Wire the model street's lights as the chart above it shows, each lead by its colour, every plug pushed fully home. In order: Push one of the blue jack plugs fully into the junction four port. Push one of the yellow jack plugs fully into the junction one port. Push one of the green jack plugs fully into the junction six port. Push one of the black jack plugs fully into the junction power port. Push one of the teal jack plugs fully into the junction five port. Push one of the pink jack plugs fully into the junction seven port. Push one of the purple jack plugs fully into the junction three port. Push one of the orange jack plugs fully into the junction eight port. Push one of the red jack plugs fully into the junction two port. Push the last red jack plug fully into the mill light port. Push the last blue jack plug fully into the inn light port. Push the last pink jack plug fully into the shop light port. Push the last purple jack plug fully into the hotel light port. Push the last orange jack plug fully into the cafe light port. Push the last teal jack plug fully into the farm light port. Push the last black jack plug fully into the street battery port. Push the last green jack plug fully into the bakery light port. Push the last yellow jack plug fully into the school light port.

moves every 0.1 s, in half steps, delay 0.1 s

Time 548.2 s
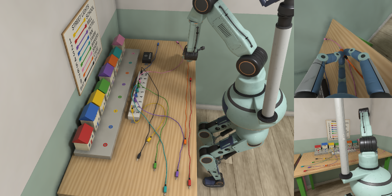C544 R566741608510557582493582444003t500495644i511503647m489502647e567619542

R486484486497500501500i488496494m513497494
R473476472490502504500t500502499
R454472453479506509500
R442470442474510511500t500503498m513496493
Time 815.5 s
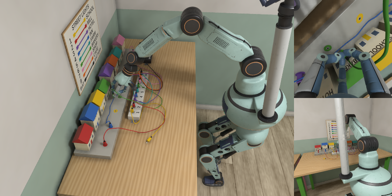C544 R449739509450585481419447476001t500497641i511502644m490503644e548631514

R514500502500490500500
R516500502500488500500
R516500504500486500500
R516498504500486500500
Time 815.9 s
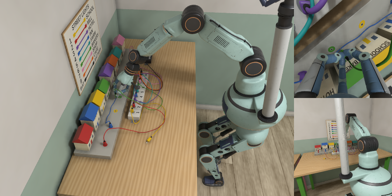C544 R453739509452584477421447470001t500497641i511502644m490503644e549630515

R516496504500486500500
R514488508500486500500
R512478513500488500500
R515470517
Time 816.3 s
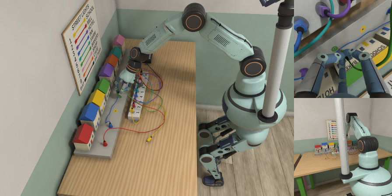C544 R456737511454584472425446462001t500497641i511502644m490503644e550628517

R517470518501498498500
R505484513
R493506506
R489512500
